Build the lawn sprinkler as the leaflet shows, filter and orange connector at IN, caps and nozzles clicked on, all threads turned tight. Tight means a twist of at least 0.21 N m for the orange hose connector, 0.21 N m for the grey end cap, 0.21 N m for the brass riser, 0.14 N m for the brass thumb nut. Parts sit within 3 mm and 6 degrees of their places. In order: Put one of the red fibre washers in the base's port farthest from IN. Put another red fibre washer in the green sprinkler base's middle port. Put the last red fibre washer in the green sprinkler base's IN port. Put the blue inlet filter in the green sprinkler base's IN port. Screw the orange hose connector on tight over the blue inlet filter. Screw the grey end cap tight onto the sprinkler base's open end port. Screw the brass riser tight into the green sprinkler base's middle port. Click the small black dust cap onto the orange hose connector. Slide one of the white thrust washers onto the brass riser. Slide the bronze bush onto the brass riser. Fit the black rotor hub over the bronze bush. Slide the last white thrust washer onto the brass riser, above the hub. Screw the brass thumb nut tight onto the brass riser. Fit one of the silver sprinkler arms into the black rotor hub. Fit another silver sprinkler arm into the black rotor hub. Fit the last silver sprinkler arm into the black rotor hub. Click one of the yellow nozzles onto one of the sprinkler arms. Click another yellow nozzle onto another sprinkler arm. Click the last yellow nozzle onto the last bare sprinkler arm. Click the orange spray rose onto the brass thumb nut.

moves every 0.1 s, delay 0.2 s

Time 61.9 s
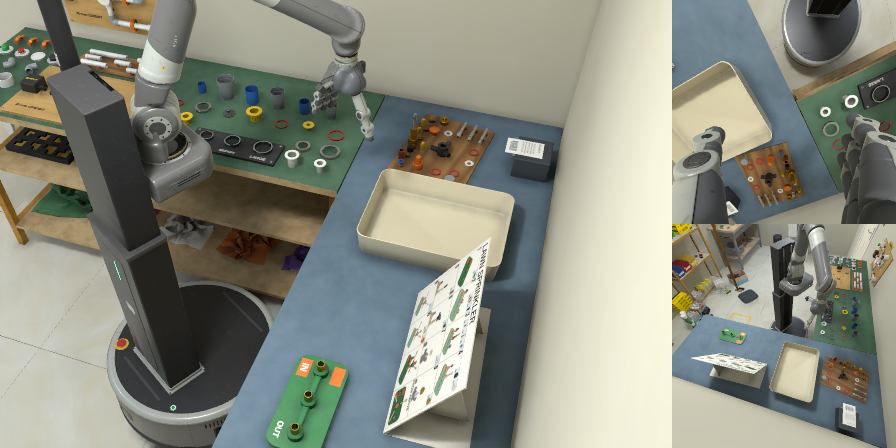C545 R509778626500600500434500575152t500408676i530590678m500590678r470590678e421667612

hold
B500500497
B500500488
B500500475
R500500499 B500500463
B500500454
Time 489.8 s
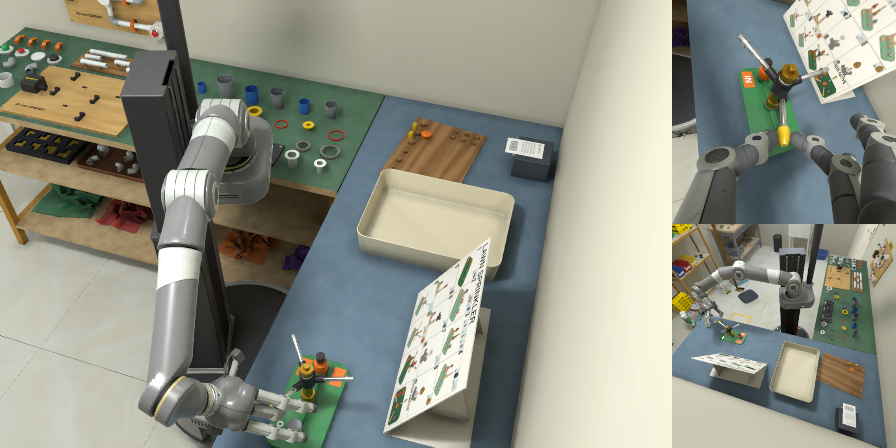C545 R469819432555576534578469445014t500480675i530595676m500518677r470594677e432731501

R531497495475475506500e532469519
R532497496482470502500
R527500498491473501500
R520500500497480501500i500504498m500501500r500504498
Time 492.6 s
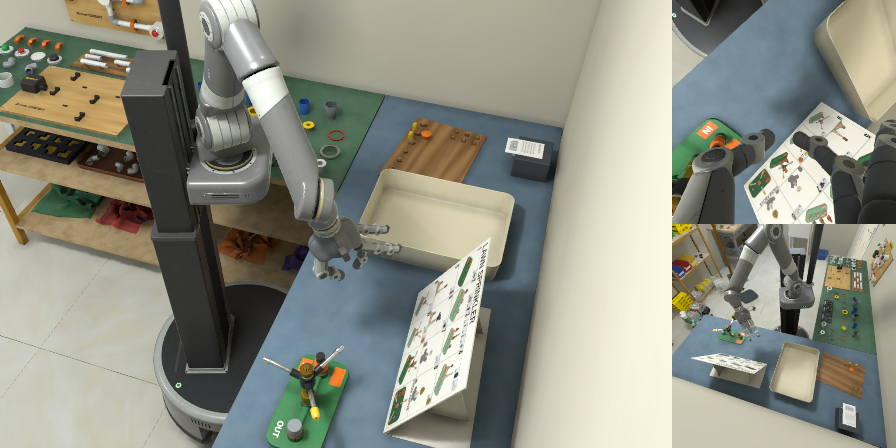C545 R510798512525595518582469548023t500476676i530622659m500522678r470619662e450668562

R517502561498469496500
R518503561498469495500r500503497
R518503560499469495500r500505496
R517504560499469495500
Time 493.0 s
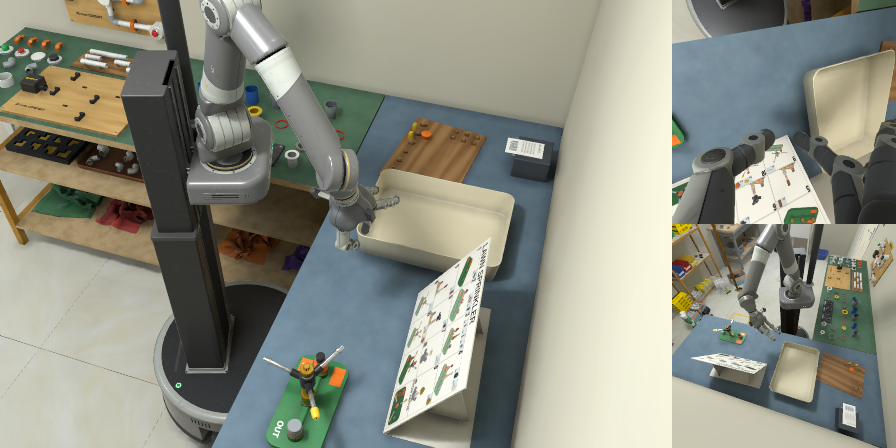C545 R518798539519595524549469581023t500476676i530622659m500522678r470621661e450665570

R517504559499469494500
R517504560500469493500
R518505560501469493500
R518506560501469493500
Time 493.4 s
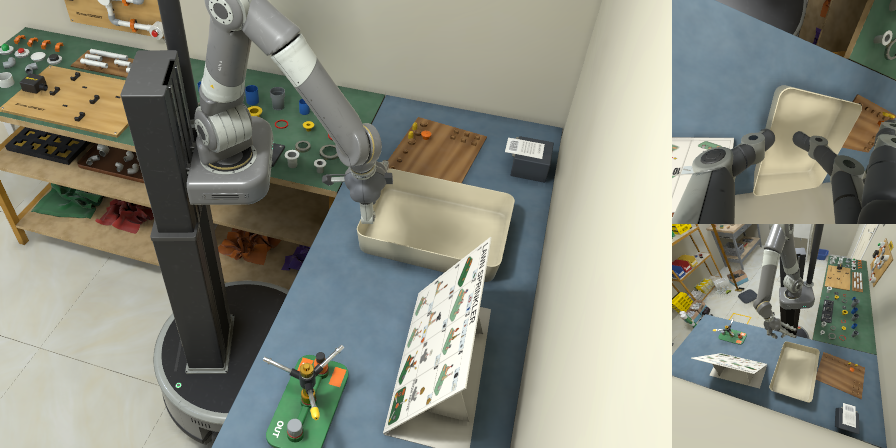C545 R526800566514595529503470595023t500476676i530622659m500522678r470623659e453665575

R518506559501470492500
R518506560502470491500
R518506560502470491500
R518508559503470491500e530517481
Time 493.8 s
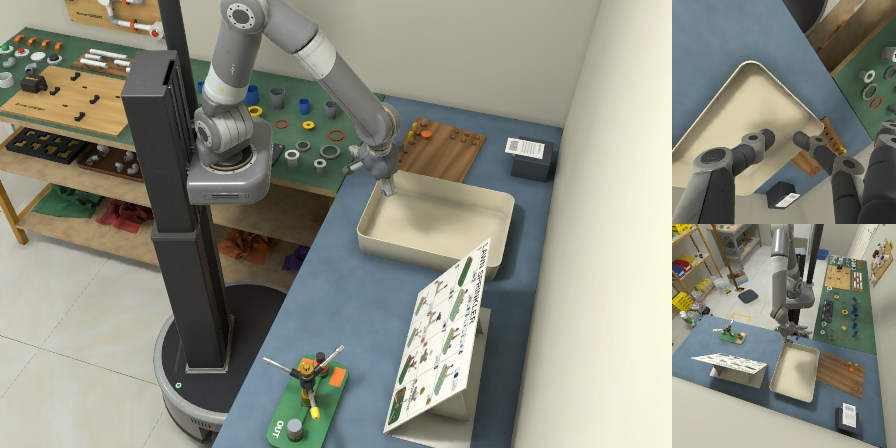C545 R534803593508593535455472585023t500476676i530622659m500522678r470623658e460667574

R518509559503470491500e535524469
R518508558504471490500e539530468
R518508559504473490500e543535473
R518509560504475490500e544538484
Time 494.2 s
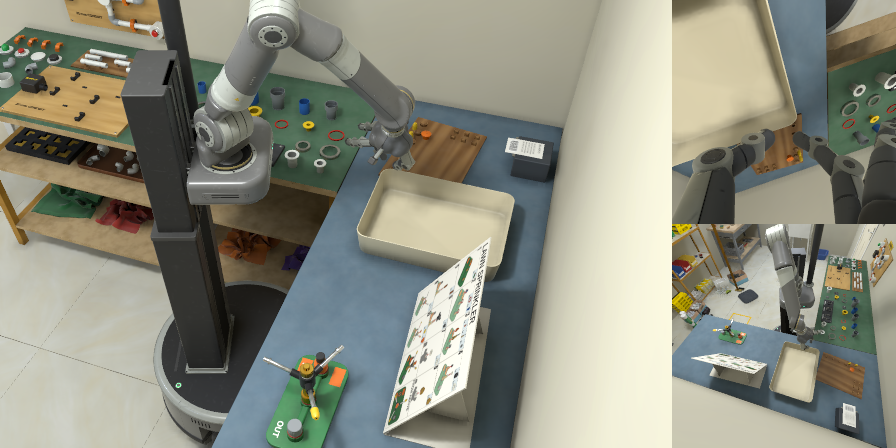C545 R542806620502592540418479554023t500476676i530622659m500522678r470623658e474674567

R519510560504477491500e544536499
R518511559503484493500e542532513
R518512559e537524527
R517513559e532520539
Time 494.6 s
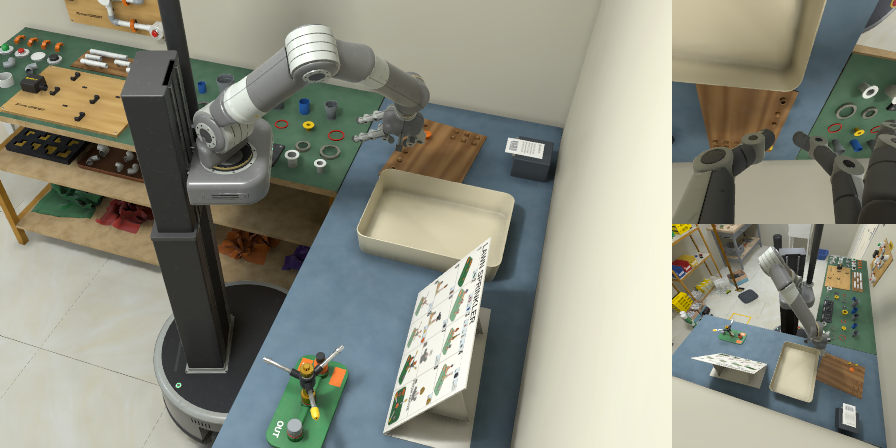C545 R550810646498589545402490516023t500476676i530622659m500522678r470623658e493690561

R517514559e528519545
R517516558e525520547
R517518557e523523548
R517520556e520526548
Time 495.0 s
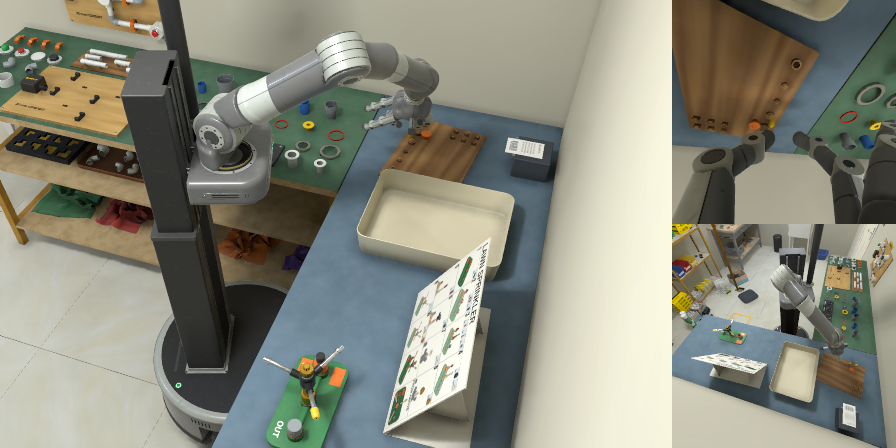C545 R558816673497589546401492510023t500476676i530622659m500522678r470623658e509700576

R517522555
R517527551
R515532546
R511530533
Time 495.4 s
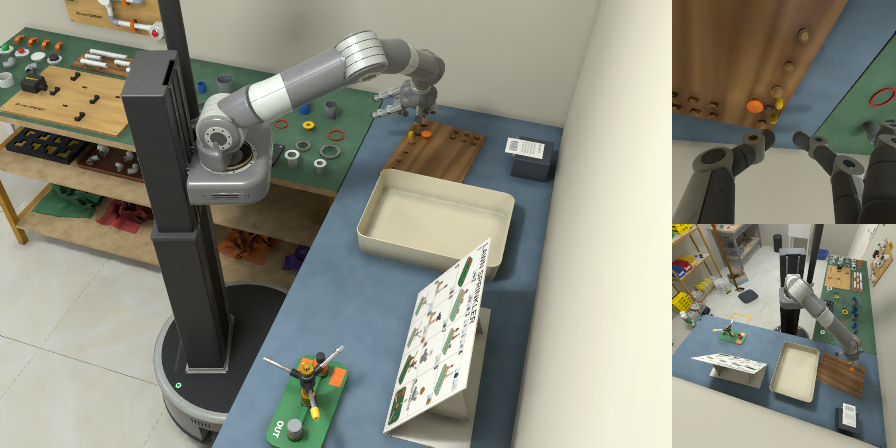C545 R565824698497589546401492510023t500476676i530622659m500522678r470623658e518713597

R507523517
R504513504
hold
hold
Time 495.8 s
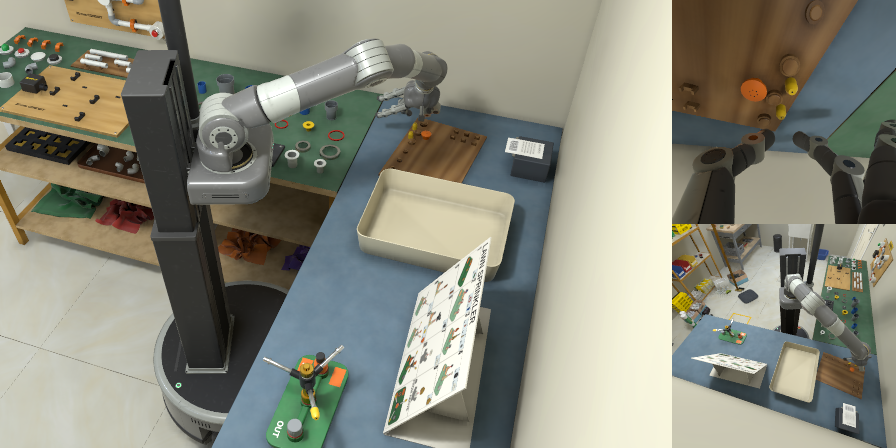C545 R570837714497589546401492510023t500476676i530622659m500522678r470623658e523727611

R500500499500500500500
hold
hold
R500508499500499500500
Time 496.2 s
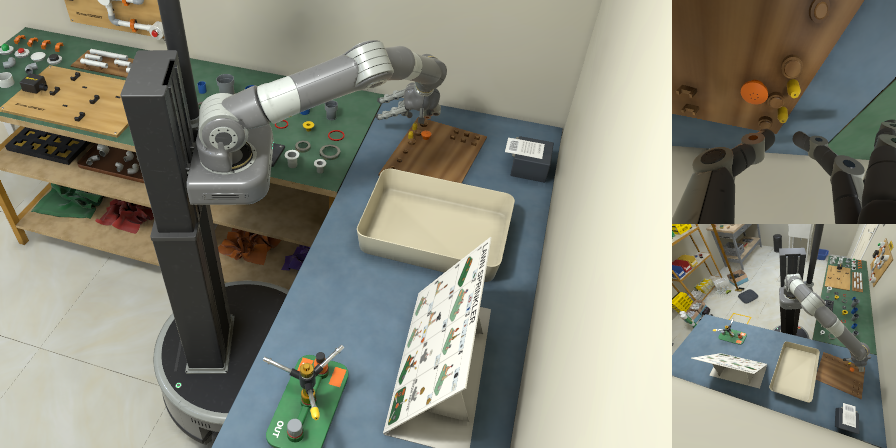C545 R570838714498589546401492510023t500476676i530622659m500522678r470623658e523727612

R499518499500498500500
R499522500
R500519500
R500512500
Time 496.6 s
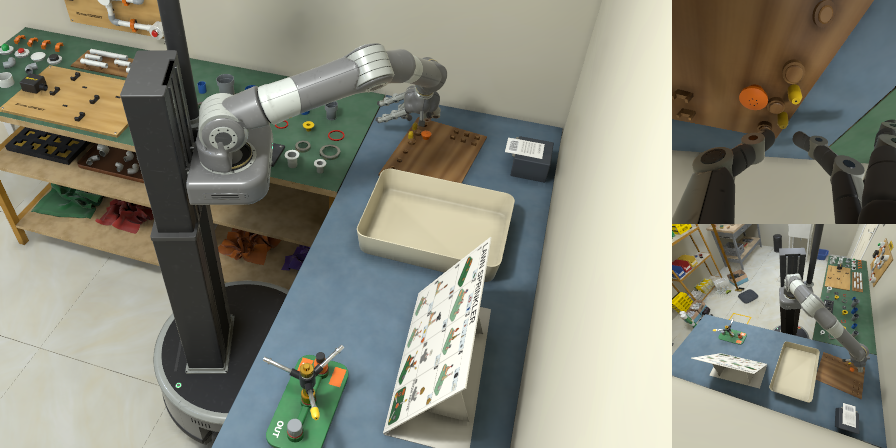C545 R570842713497589546401492509023t500476676i530622659m500522678r470623658e524730612

hold
hold
Rt500501500i500502498m500498500r500501499
Rt500504500m500495500
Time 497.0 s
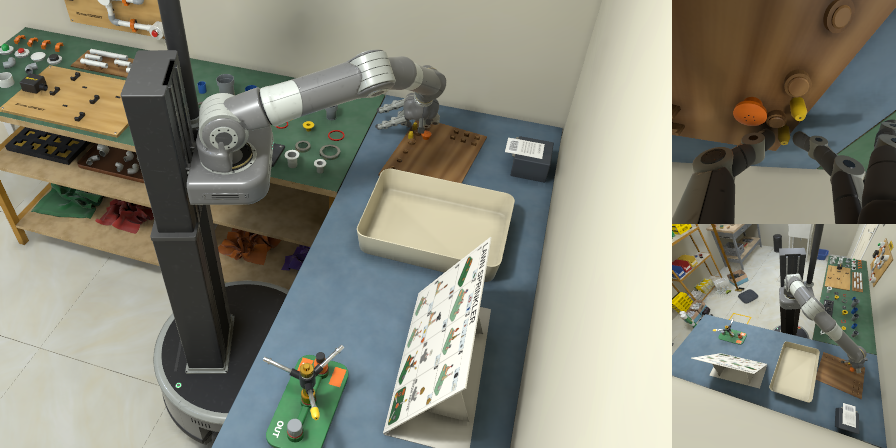C545 R570847714497589546401492509023t500476676i530622659m500522678r470623658e525734613

Rm500495500
Rt500504500m500495500r500502498
Rt500504500m500494500
Rt500501501m500498500
Rt500505498i500502498m500490496r500501499
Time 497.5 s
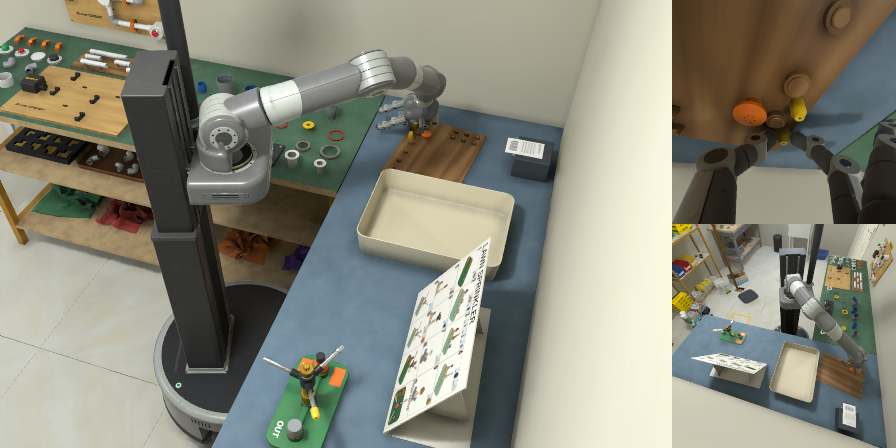C545 R570848714497589546401492509015t500479676i530621660m500517678r470622659e525734613

Rt500514494i500499501m500478489r500498501
Rt500522490i500495504m500467482r500495504
R500498500t500521490i500492506r500493506
R500493500t500522490i500491506m500468483r500494504
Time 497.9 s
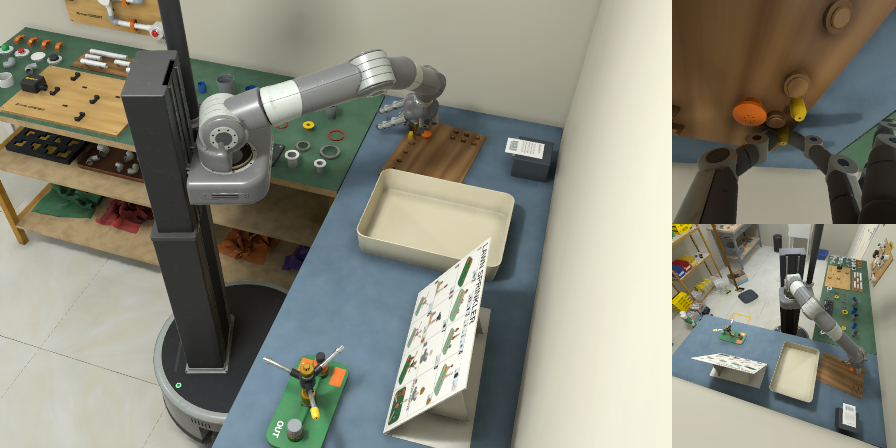C545 R570848714497589546401492509011t500481675i530620661m500515678r470619662e525734613

R500486500i500492506r500495503
R500481500i500492505r500496503
R500485500i500492505r500493505
R500493500i500495503r500493504
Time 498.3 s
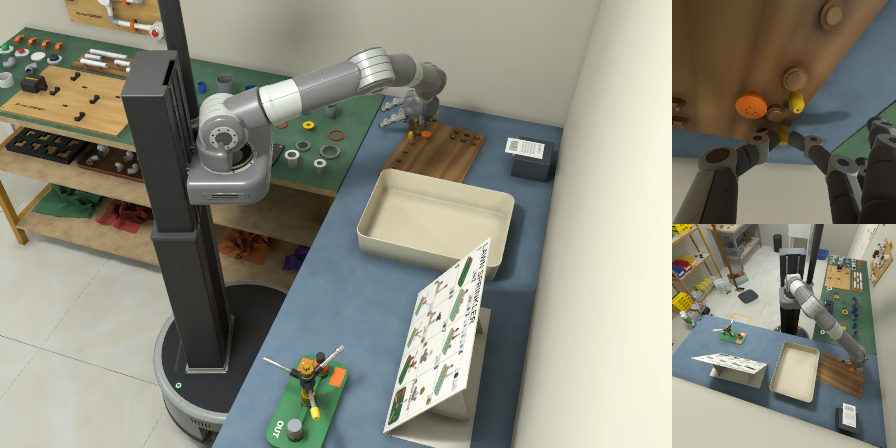C545 R570844714497589546401492509010t500481675i530611668m500515677r470610668e524732612

Ri500495503r500498501
Ri500495503
Ri500496502r500498501
R500495497499500501500
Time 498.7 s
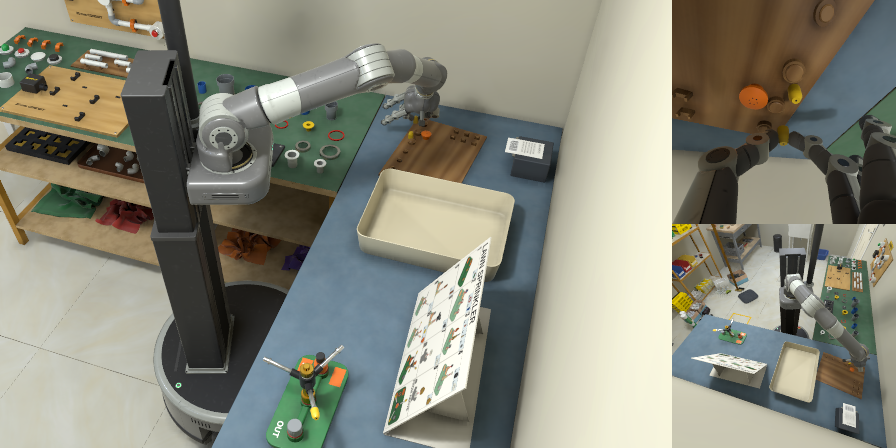C545 R570841714497589546401492509010t500481675i530603673m500515677r470605672e524729612

R499487494498501502500
R497477482495504505500i500498501r500497501
R493470466491506508500
R492469453489507510500r500497501
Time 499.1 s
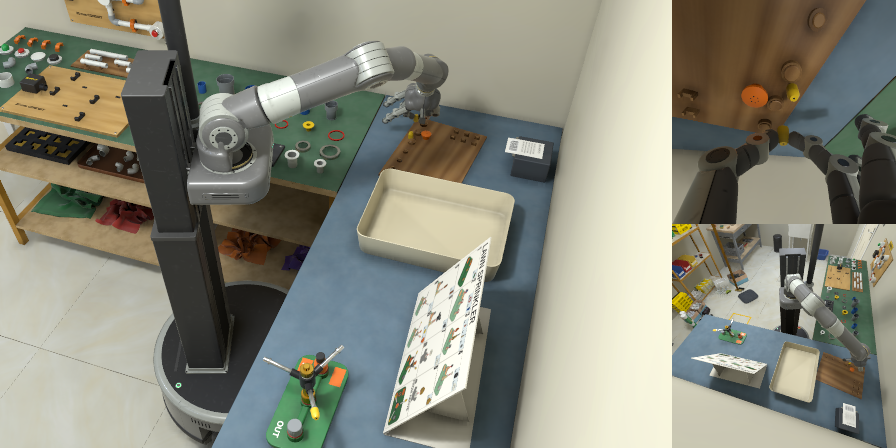C545 R570837712496590544401490510010t500481675i530600674m500515677r470602673e523727611

R490473446488507511500i500498501r500496502
R490478443487507510500r500495502
R490482442486508510500
R489484441486508510500
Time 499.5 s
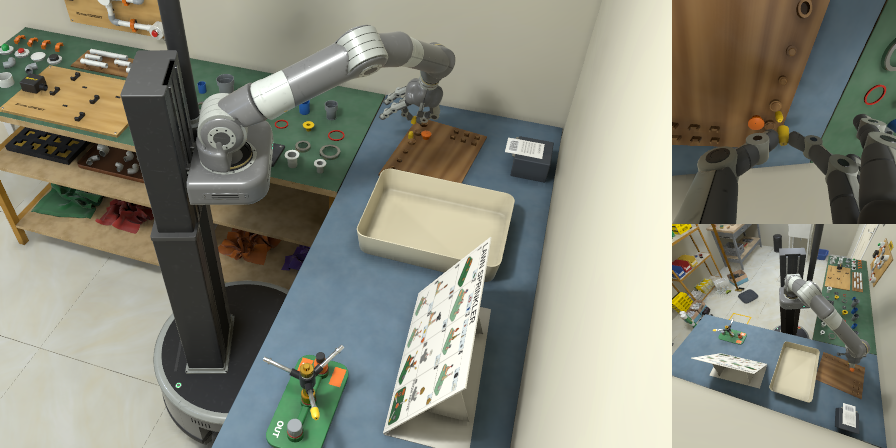C545 R565823687486595528406478525010t500482675i530598675m500515677r470598675e517711603

R489485441486508509500
R489487440486508509500
R488488440486507509500
R489489440485507508500
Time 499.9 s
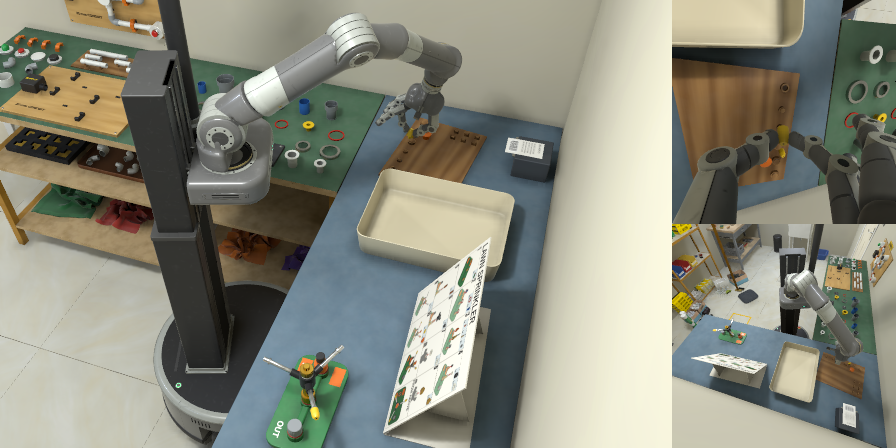C545 R560817665477596514412473540010t500482675i530598676m500515677r470595676e513703599

R489490439485508507500
R488491440485508507500
R488492440484508507500
R489493439484507507500
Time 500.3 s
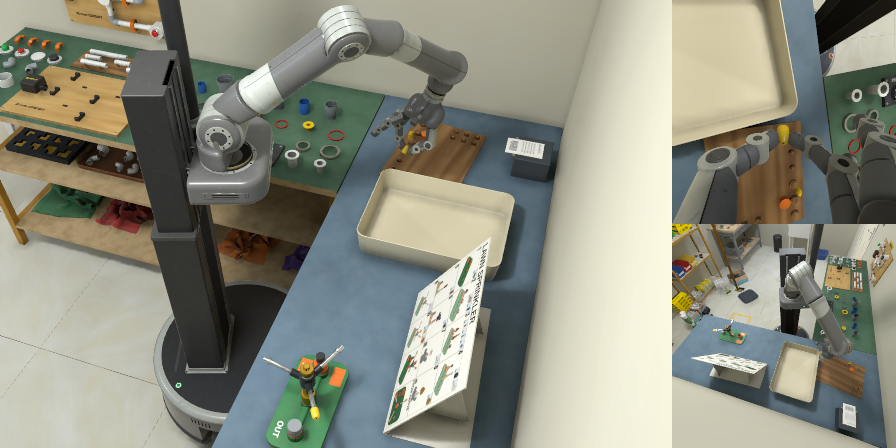C545 R555813638467594498421474555010t500482675i530598676m500515677r470595676e507696594

R488494439484507506500
R488494439484507505500
R488494439484507505500
R488495439483507505500
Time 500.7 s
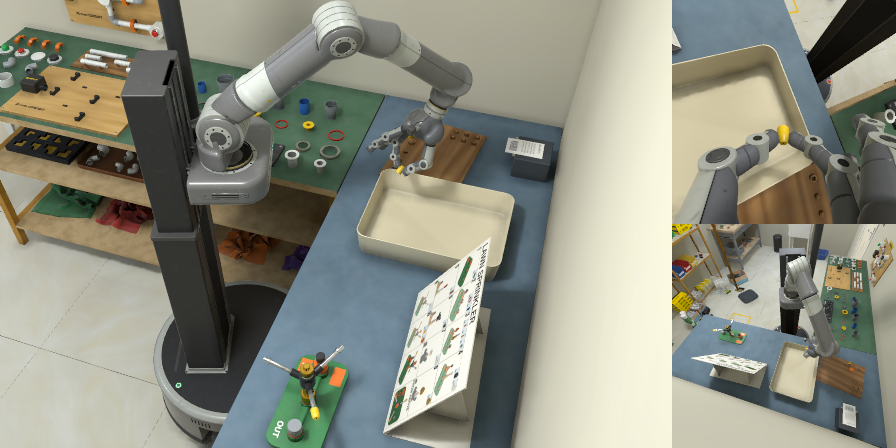C545 R549809611458589482430481569010t500482675i530598676m500515677r470595676e504692591

R488496439483506505500
R488496439483506504500
R488497439483506504500
R487498439485505503500
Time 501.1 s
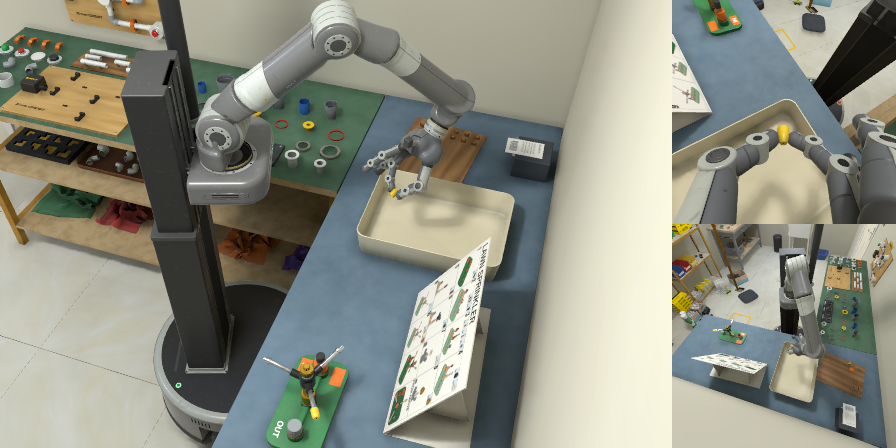C545 R543807585449580467439494579010t500482675i530598676m500515677r470595676e503691589

R487498438487504502500
R486498438491502502500
R486498438494501501500
R486499438
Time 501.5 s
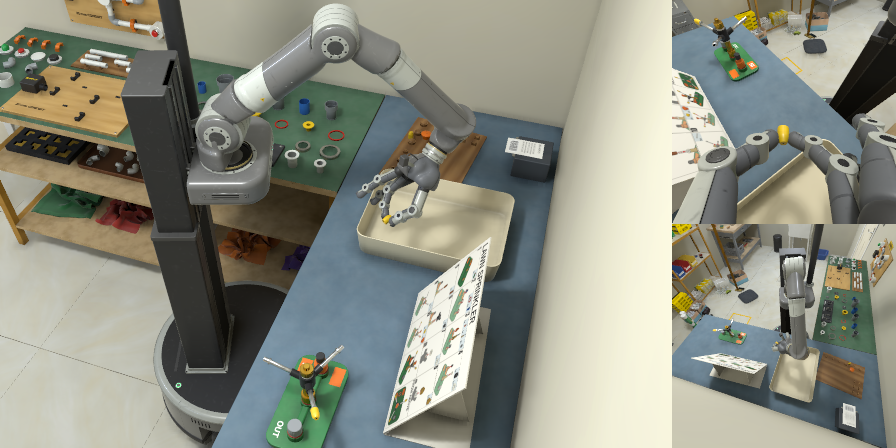C545 R537805558443570456445508583010t500482675i530598676m500515677r470595676e503691586

R486500438
R486501439
R486502440
R485503440
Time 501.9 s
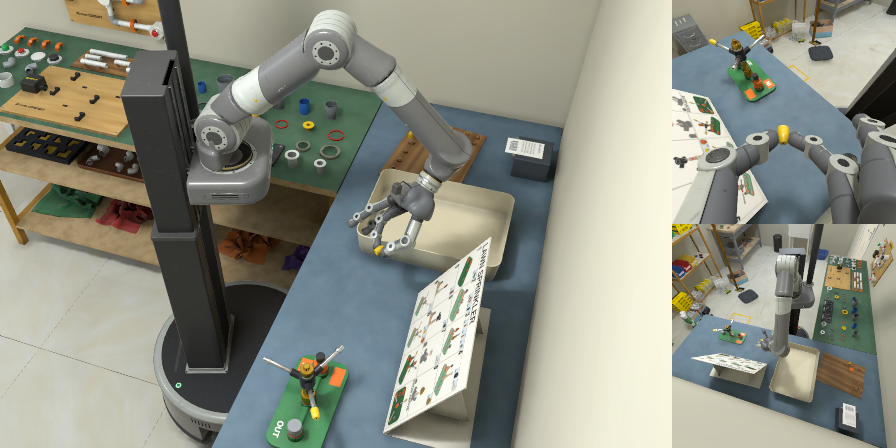C545 R531805530443568454446510584010t500482675i530598676m500515677r470595676e500690577

R485504440
R484506440e496507472
R483509441
R483514443
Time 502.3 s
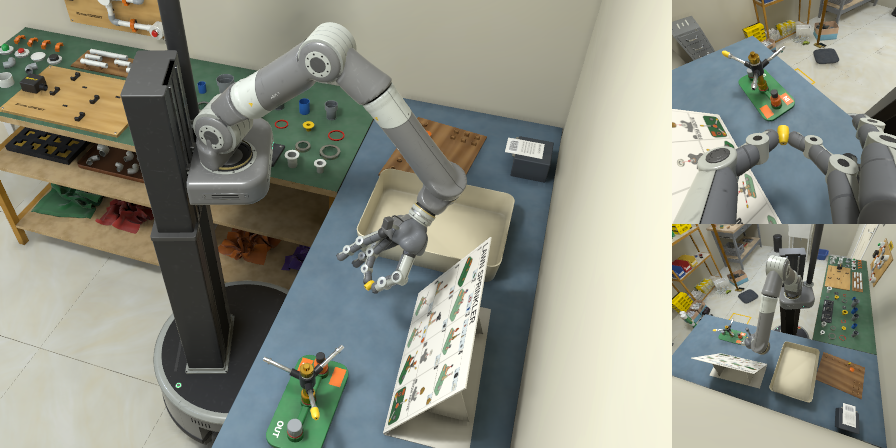C545 R524807504442568454446510584010t500482675i530598676m500515677r470595676e498692567

R483518448
R485518462
R490516479
R495509491
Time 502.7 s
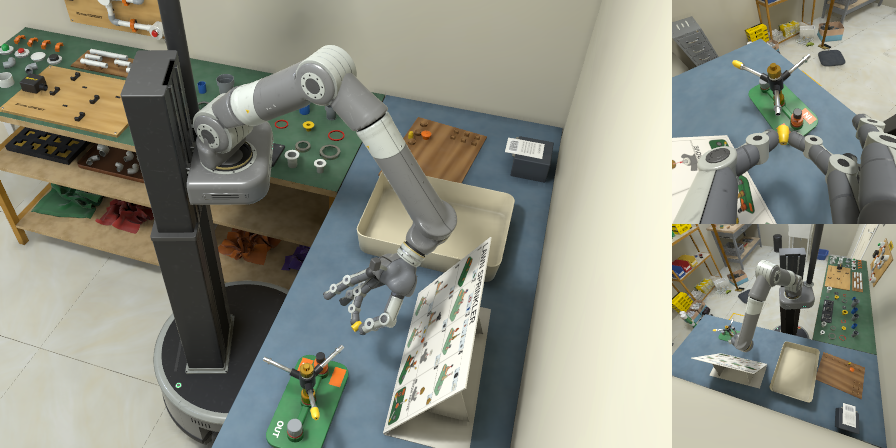C545 R516813480442568455446510584010t500482675i530598676m500515677r470595676e498698555

hold
hold
hold
R498501501500498500500
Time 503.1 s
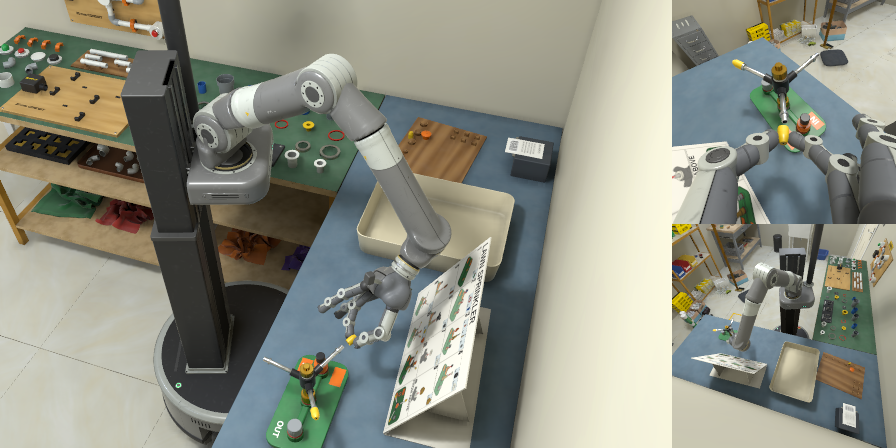C545 R514817476443568454446511583010t500482675i530598676m500515677r470595676e498701551

R495502501499497499500
R493502499499498499500
R492502496500499500500
R494502494
